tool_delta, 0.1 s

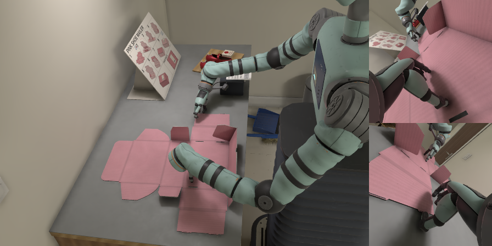R -9 933 1144, -13 97 -20, -50 -23 -84, 30, tips 13 10 91, 13 69 92, 6 37 62. L -54 924 827, -1 100 3, -3 3 -100, 53, tips 16 8 102, 13 -79 106, 5 -37 63. Base. Camera 937, -5 64 76, 100 8 0

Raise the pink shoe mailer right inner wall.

R502506502499501501496t504502498i500499500m500500500 L501501511497501500499t503498500i502498499m500500500 B500500500
